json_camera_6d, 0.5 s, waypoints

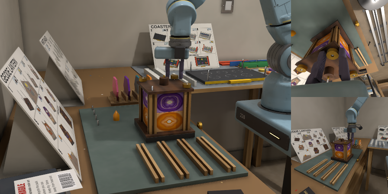R 106 -70 1016, 0 96 29, 100 3 -9, 30. Base. Camera 406, 0 -96 -29
{"arm": {"position": [0.106, -0.070, 1.016], "rotation": [0.093, -0.290, 0.953, 0.996, 0.027, -0.088], "gripper": 0.030}, "base": [0.000, 0.000, 0.000]}

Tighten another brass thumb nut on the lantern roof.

{"arm": {"position": [0.100, -0.074, 1.028], "rotation": [-0.810, -0.175, 0.560, 0.587, -0.234, 0.775], "gripper": 0.030}, "base": [0.000, 0.000, 0.000]}
